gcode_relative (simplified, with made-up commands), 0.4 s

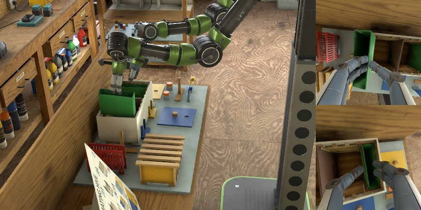R 656 107 182, 35 -23 -91, -7 -97 22, 20, tips 0 -19 145, 12 18 147, -12 18 146. L 652 359 252, 15 2 -99, 1 -100 -2, 0, tips 0 7 144, 12 -7 146, -12 -7 146. Base. Camera 183 1911 1089, 17 -85 -49, -98 -17 -4

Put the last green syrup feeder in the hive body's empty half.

T1 G91 G1 X0.0 Y0.0 Z0.0 A0.0 B0.0 C0.0 S20.6
T2 G91 G1 X4.8 Y1.2 Z-4.8 A0.1 B3.3 C0.0 S0.1
